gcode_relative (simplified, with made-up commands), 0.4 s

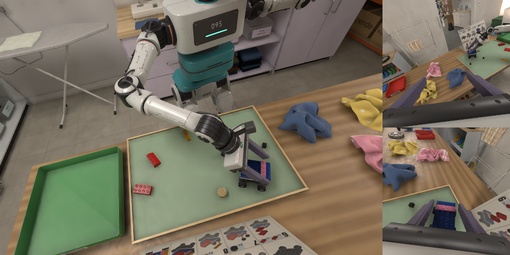R 675 -109 103, 43 56 -71, 79 -61 0, 78. L 335 368 409, 76 -34 -55, -48 -87 -13, 128. Base. Camera 814 -379 674, -57 17 -80, 41 91 -9

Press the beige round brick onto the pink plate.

T1 G91 G1 X-1.4 Y-1.1 Z9.1 A0.0 B-0.2 C0.0 S49.6
